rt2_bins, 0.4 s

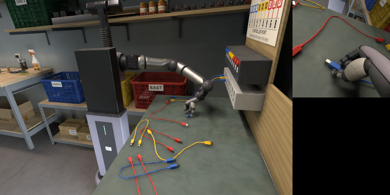R -59 -539 14, -44 1 -90, 35 92 -16, 3, tips 13 28 104, 13 51 105, 5 36 62, -8 34 55. Base. Camera -978 -591 521, 87 30 -39, 29 -95 -7

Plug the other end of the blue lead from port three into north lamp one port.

0 128 128 157 128 128 128 255 128 131 127 128 126 127 128 128 125 128 128 126 128 128 128
